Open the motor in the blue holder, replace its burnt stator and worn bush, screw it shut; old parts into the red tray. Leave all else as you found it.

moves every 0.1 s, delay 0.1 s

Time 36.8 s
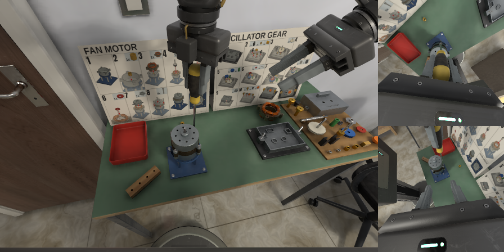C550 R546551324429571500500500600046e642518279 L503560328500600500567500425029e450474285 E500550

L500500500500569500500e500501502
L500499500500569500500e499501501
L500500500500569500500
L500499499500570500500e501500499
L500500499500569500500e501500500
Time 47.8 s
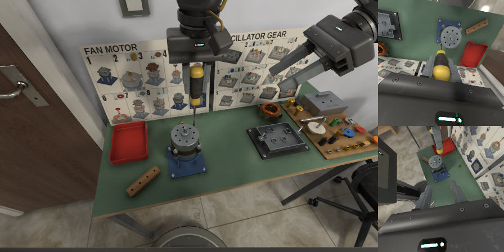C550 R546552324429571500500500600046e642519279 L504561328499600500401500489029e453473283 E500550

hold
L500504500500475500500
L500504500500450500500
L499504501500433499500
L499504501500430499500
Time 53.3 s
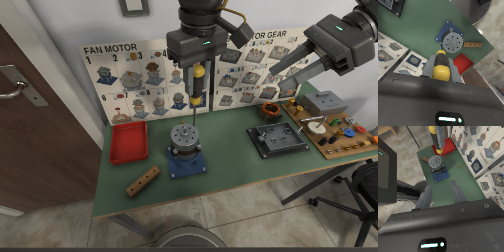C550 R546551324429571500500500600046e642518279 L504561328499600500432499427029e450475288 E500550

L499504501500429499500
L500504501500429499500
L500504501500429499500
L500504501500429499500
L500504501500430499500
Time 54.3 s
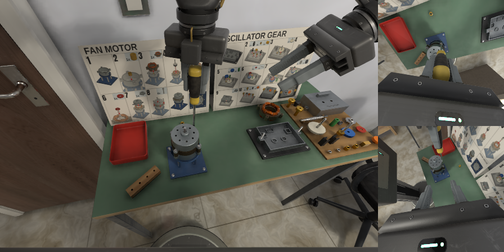C550 R546552324429571500500500600046e642519279 L503561328500600500600500493029e445484300 E500550

L500504500500429500500e499503502
L500504500500429500500e499502501
L500504500500430500500e499501501
L500504500500429500500e499502503
L500504500500430500500e500501502
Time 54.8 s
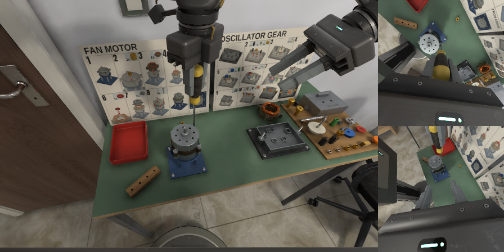C550 R546551324429571500500500600046e642518279 L503561328500600500549500587029e445484300 E500550

L500504500500430500500e500501501
L500504500500430500500e500501501
L500504500500429500500e501501501
L500504500500433500500e501503502
L500504501500455500500e500503503
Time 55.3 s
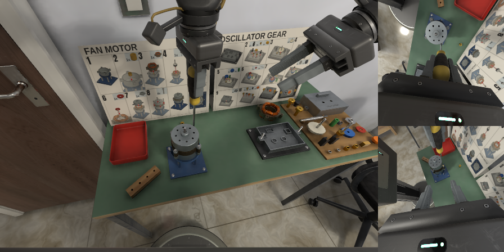C550 R546551324429571500500500600046e642519279 L503561327500600500444499583029e445484300 E500550

L500504501500478500500
hold
hold
hold
L500493501500503500500
L500484501500511500500
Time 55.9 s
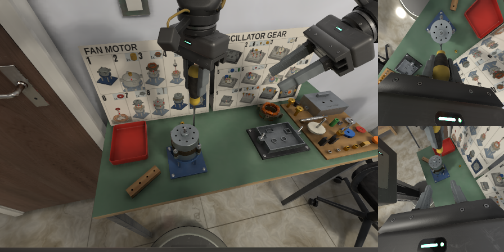C550 R546552324429571500500500600046e642519279 L503561327500600500430500571029e445484300 E500550

L500479500500530500500
L499483499500550500500
L497488499500563500500e502484479
L495492500500567500500e500484479
L493495499500568500500e497485480
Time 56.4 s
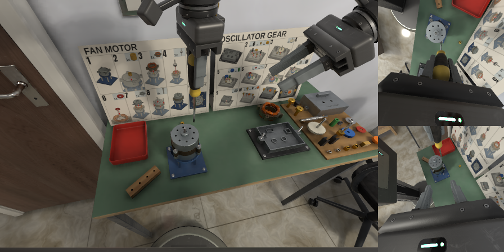C550 R546551324429571500500500600046e642518279 L503554328500600500489500599029e447477291 E500550

L491497498500567500500
L489499497500567500500
L489499497500568500500
L489499498500567500500
L489500498500568500500
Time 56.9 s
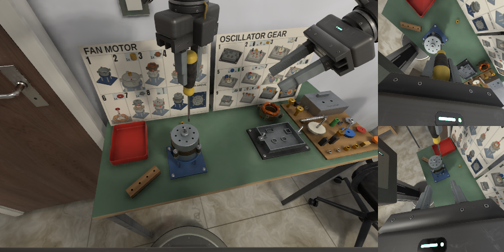C550 R546551324429571500500500600046e642518279 L499553327500600500583500555029e444472284 E500550

L489500498500567499500e491496494
L489500497500567499500e488499500
L489499498500567500500e488500501
L489499498500567500500e490499500
L490500498500567500500e490500501
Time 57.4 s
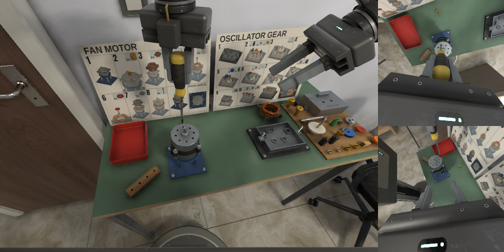C550 R546551324429571500500500600046e642518279 L493553325500600500587500451029e440471282 E500550

L490500498500567500500e489500501
L489500498500567500500e491499499
L489500497500568500500e491499499
L491501498500568500500e491500501
L493503498500568500500e494500501
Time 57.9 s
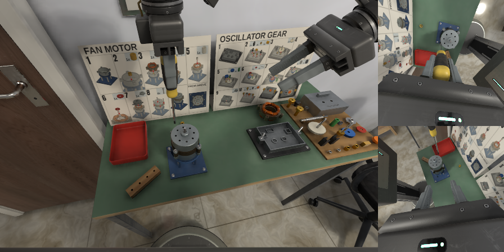C550 R546551324429571500500500600046e642518279 L489553324500600500496500400029e435471283 E500550

L495506499500567500500e496502503
L498509499500567500500e499501501
L499510499500565500500
L500510499500560500500
L500511499500545500500
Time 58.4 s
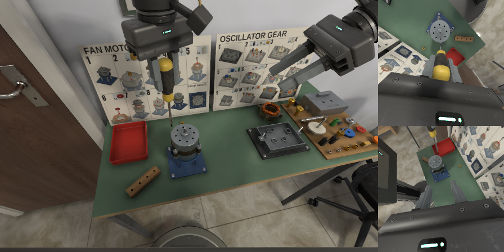C550 R546551324429571500500500600046e642518279 L487557324500600500410500456029e435470282 E500550

L500511500500528500500
L500508500500513500500
hold
hold
L500500500500500500500
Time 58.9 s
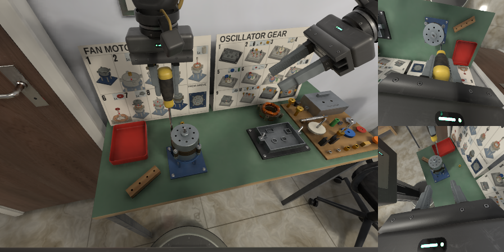C550 R546551324429571500500500600046e642518279 L487560324500600500401500489029e436471283 E500550

hold
hold
L499501500
L499502499
L500505499
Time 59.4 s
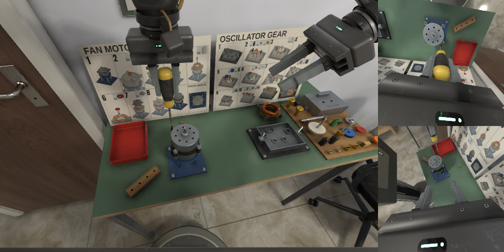C550 R546551324429571500500500600046e642518279 L487561324500600500401500489029e435471283 E500550

L500507500500496500500
L500507500500475500500
L500504500500452500500
L500504500500436500500
L500504501500431500500e493509513
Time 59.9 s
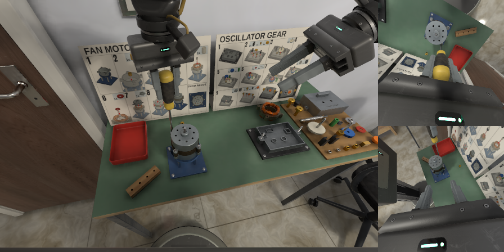C550 R546551324429571500500500600046e642519279 L487562324499600500418500443029e434473287 E500550

L499504501500430499500e492509513
L499504501500430499500e492509513
L499504501500430499500
L500504501500431499500
L500504501500430499500
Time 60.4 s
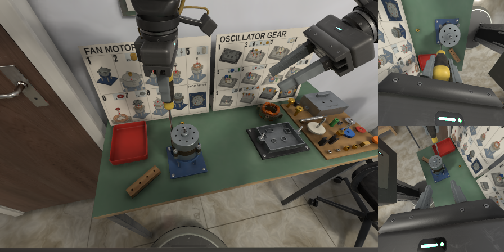C550 R546552324429571500500500600046e642519279 L487562324500600500516500401029e431477292 E500550

L500504501500430499500
L500504501500430499500e494510512
L500504501500430499500
L500504501500430500500
L500504501500430500500
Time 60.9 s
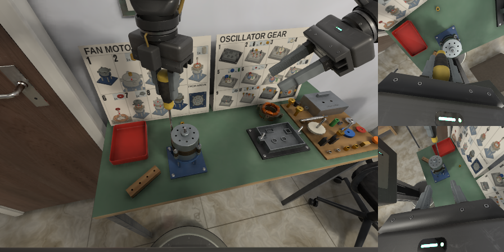C550 R546552324429571500500500600046e642519279 L487562324500600500596500471029e429481297 E500550

L499504501500430499500e495511511
L499504500501430499500
L499504500501430499500e497504504
L500504500500430500500e499502503
L500504501500430500500e500500501
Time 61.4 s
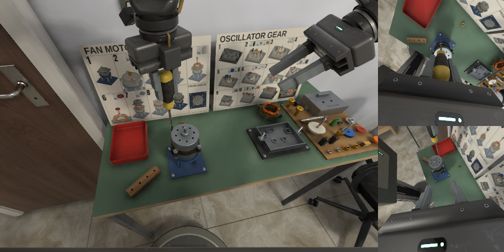C550 R546551324429571500500500600046e642518279 L487562324500600500567500574029e428483300 E500550

L500503501500430500500e501501501
L500501501500430500500
L500499501500439500500
L500497500500480500500
L500496500500527500500
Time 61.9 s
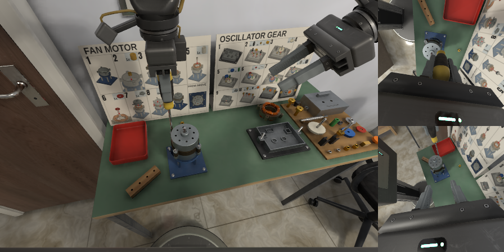C550 R546551324429571500500500600046e642518279 L487561324500600499481500598029e428485301 E500550

L500496500501559500500
L500498499501568500500
L500499500500569500500e501491490
L500500500500569500500
L500500501500568500500e502490489
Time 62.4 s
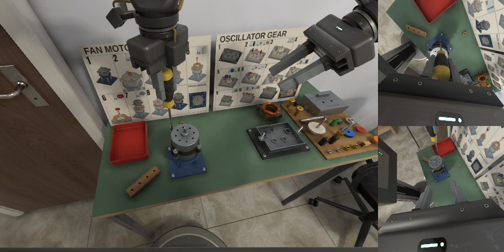C550 R546551324429571500500500600046e642518279 L487561324500600500575500567029e429481297 E500550

L500500500500569500500
L500499500500569500500
L500499500500570500500e504491488
L500500500500570499500
L500500500500569500500
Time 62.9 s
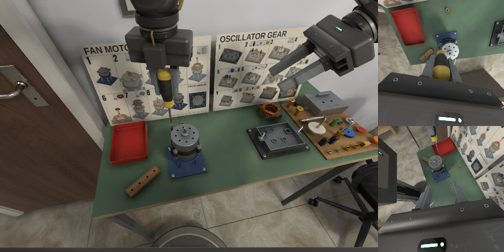C550 R546552324429571500500500600046e642518279 L487561324500600500592500461029e430477292 E500550

L500500500500568500500e506491488
L500499500500569500500
L500499499500569500500
L501499499500569500500
L500500500500569500500e505496494
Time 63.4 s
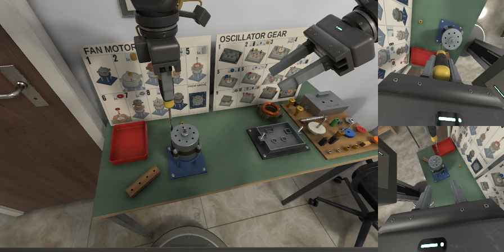C550 R546551324429571500500500600046e642518279 L487561324500600500505500400029e433473287 E500550

L500500500500569500500
L500500500500569500500e502498498
L500500499500569500500e500500501
L500499499500569500500
L499500499500565500500
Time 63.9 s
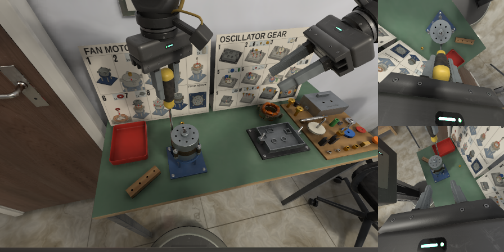C550 R546552324429571500500500600046e642519279 L487561324500600500412500452029e434472285 E500550

L499499500500544500500
L500499499500521500500
hold
L500500500
hold
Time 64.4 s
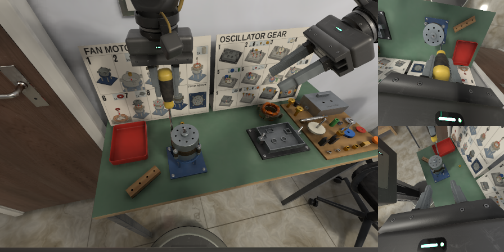C550 R546552324429571500500500600046e642519279 L487561324500600500401500490029e435471284 E500550

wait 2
L499502500
L499506500
L499507500
L500505500
hold
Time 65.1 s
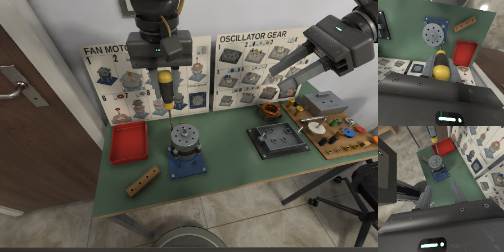C550 R546552324429571500500500600046e642519279 L487562324500600500401500490029e435472285 E500550

hold
hold
L500504501499475500500
L500504501500450500500
L500504501500433500500
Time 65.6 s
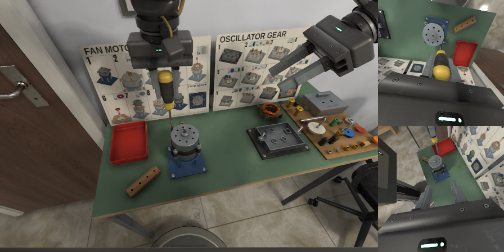C550 R546552324429571500500500600046e642519279 L487562324500600500404500473029e434473286 E500550

L500504501500431500500
L499504501500430499500
L499504501500430499500e492510513
L499504501500430499500e492510512
L500504501500430499500e494510512
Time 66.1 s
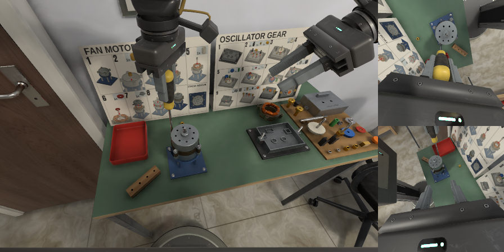C550 R546552324429571500500500600046e642519279 L487562324500600500482500402029e431476291 E500550

L500504501500430500500
L500504501500430499500
L499504501500430499500
L499504501500430499500
L499504501500430499500e495510511
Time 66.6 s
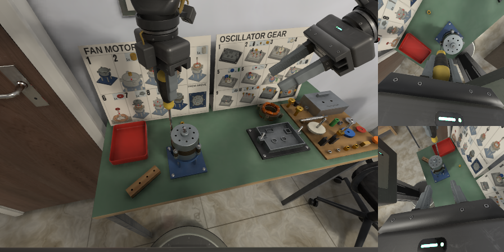C550 R546551324429571500500500600046e642518279 L487562324500600500581500441029e429481297 E500550

L500504501500430500500e496509510
L500504500500430500500e496509510
L500504500500430500500e498506506
L499504501500431499500e497503503
L499504501500431499500e498504504
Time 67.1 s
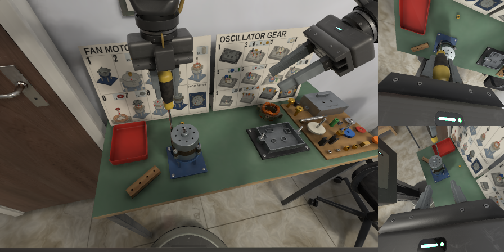C550 R546552324429571500500500600046e642519279 L487562324500600500588500548029e428483299 E500550

L500504500500430500500e499501502
L500503500500430500500e500502502
L500501500500430500500e501498498
L500499501500439500500e501498497
L500497501500480500500
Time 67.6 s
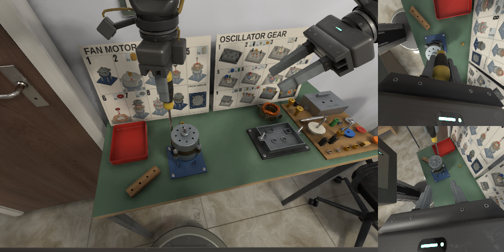C550 R546552324429571500500500600046e642519279 L487562324500600500495500600029e428483299 E500550

L500496500500527500500
L500496500501560500500
L499498500501568500500
L500499500500569500500
L500500500500568500500
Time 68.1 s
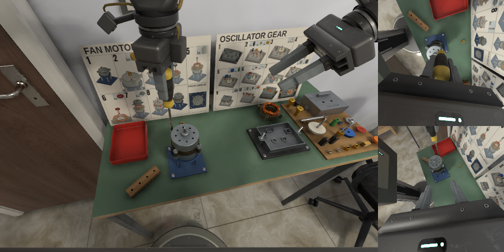C550 R546551324429571500500500600046e642518279 L487560324500600500549500587029e429480296 E500550

L500500500500569500500e503491490
L500500500500569500500
L500499500500569500500
L500499500500569500500e505491488
L500500500500569500500
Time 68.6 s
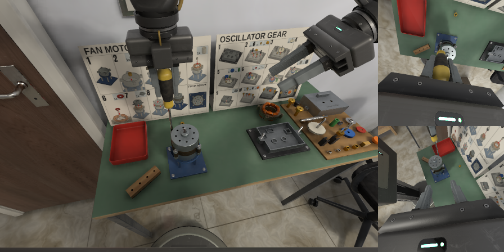C550 R546552324429571500500500600046e642519279 L487561324500600500600500494029e431476291 E500550

L500500500500569499500
L500500500500569499500e506492487
L500499500500569500500
L500499500500569500500e505496493
L501499499500569500500
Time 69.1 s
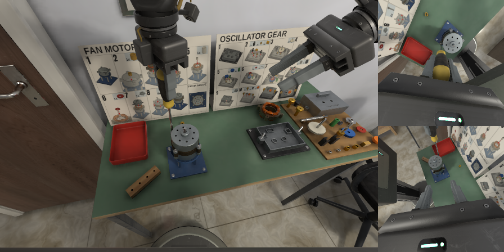C550 R546551324429571500500500600046e642518279 L487560324500600500538500408029e434472285 E500550

L500500500500569500500e499501502
L499500500500569500500
L500500499500569500500e500499500
L500500499500569500500e500500501
L500503499500569500500
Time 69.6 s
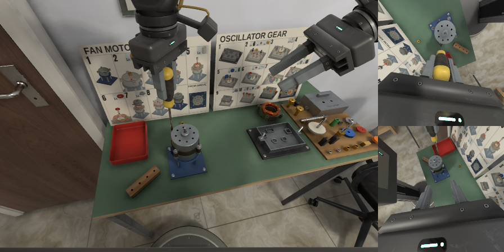C550 R546552324429571500500500600046e642518279 L487561324500600500433500426029e434472285 E500550

L499507500500565500500
L499506500500545500500
L500505500
hold
hold
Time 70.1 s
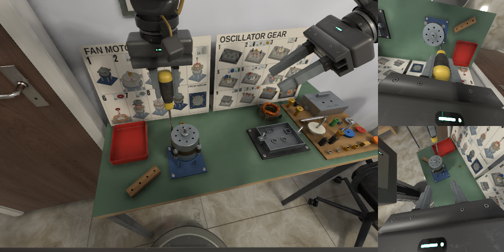C550 R546552324429571500500500600046e642519279 L487562324500600500401500489029e435472285 E500550

hold
L500504500500475500500
L500504500500450500500
L500504501500433500500
L500504501499430500500
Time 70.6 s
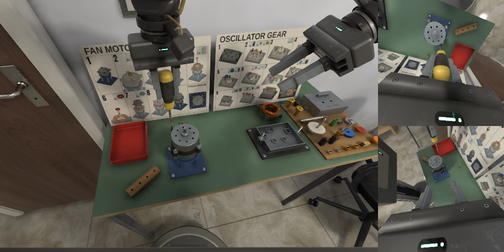C550 R546552324429571500500500600046e642519279 L487562324499600500412500453029e434473287 E500550

L500504501499429499500
L499504501500429499500e492510513
L499504501500429499500e492510512
L500504501500430499500e493510512
L500504501500430500500
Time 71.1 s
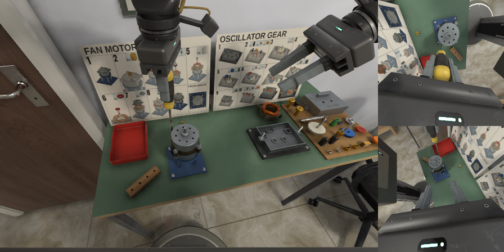C550 R546551324429571500500500600046e642518279 L487561324500600500505500400029e431477292 E500550

L500504501500430500500
L499504501500429499500
L499504501500429499500
L499504501500429499500e494510512
L500504501500429500500e496509510
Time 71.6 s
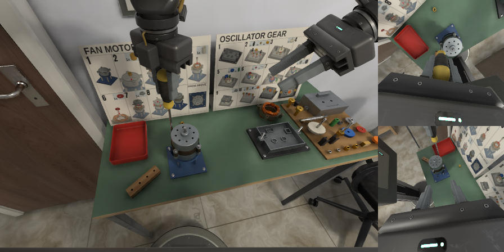C550 R546551324429571500500500600046e642518279 L487561324500600500592500460029e429482298 E500550

L500504500500429500500e496509510
L500504500501429500500e497506506
L499504500501429500500e497503503
L499504501500429499500e498504504
L499504501500429500500e499502501
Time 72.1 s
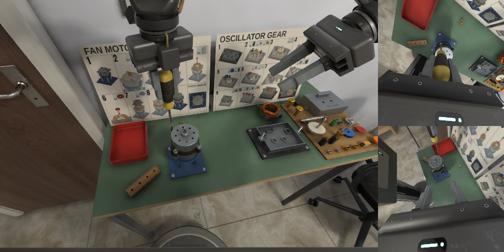C550 R546552324429571500500500600046e642519279 L487561324500600500575500566029e428483300 E500550

L500503501500430500500e500502502
L500501500500430500500e502498498
L500498500500437500500e501497497
L500497500500479500500
L500496500500527500500
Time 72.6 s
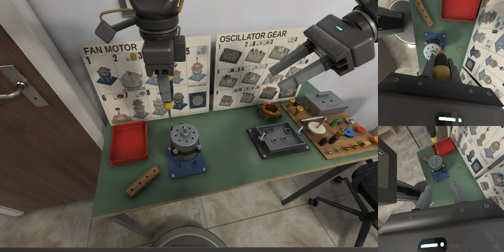C550 R546551324429571500500500600046e642518279 L487561324500600500479500598029e428482298 E500550

L500497500501560500500
L500498500501568500500
L499499500500569500500
L499500501500569500500
L500500501500569500500e503491490
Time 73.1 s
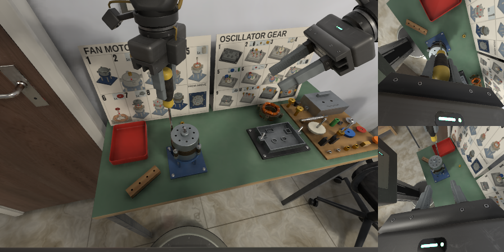C550 R546551324429571500500500600046e642518279 L487560324500600500567500574029e429479295 E500550

L500500500500569500500
L500499499500569500500
L500499500500569500500e505491488
L500500500500569500500
L500500500500569500500
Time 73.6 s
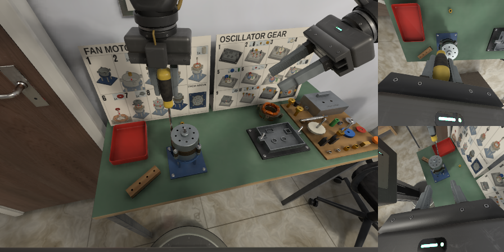C550 R546552324429571500500500600046e642519279 L487560324500600500596500472029e431475290 E500550

L500500500500569499500e506492487
L500499500500568499500
L500499500500569500500e504496493
L501499499500569500500
L501500500500569500500e501500501
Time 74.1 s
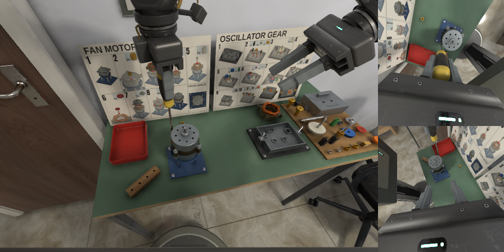C550 R546551324429571500500500600046e642518279 L487560324500600500517500401029e434472286 E500550

L500500500500569500500
L500500499500569500500e500499500
L499500499500569500500e499501501
L500503499500569500500
L499507500500565500500
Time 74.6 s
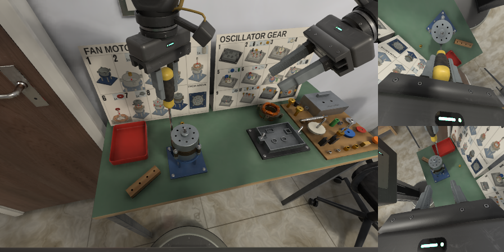C550 R546552324429571500500500600046e642519279 L487561324500600500418500443029e434472286 E500550

L500506500500544500500
hold
hold
hold
L500504501499475500500
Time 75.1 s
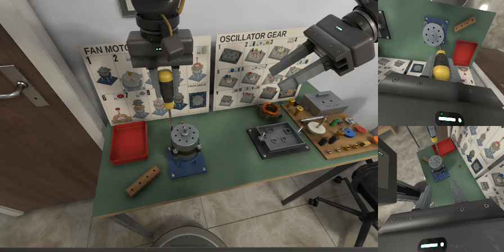C550 R546551324429571500500500600046e642518279 L487561324500600500401500489029e435471284 E500550

L500504500500450500500
L500504500500433500500
L499504501500430499500
L499504501499429499500
L499504501499429499500e492510514
